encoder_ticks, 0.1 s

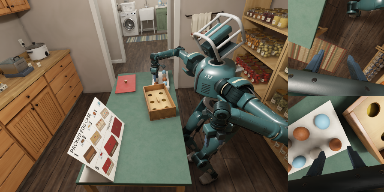R joints 106 102 -98 125 -88 98 -122, 288 -440 111, 1 0 -100, 57 82 0, 56. L joints 117 93 -95 129 -77 108 -61, 290 380 180, 0 0 -100, -99 15 0, 60. Torso joints 374. Base. Camera 685 765 839, -17 -79 -58, -95 29 -10
3254,3212,938,3468,1043,3167,656,56,3384,3106,966,3511,1177,3278,1354,60,374,0,0,2048

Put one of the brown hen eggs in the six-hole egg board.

3248,3219,926,3467,1028,3152,651,56,3384,3106,965,3511,1176,3277,1354,60,374,0,0,2048
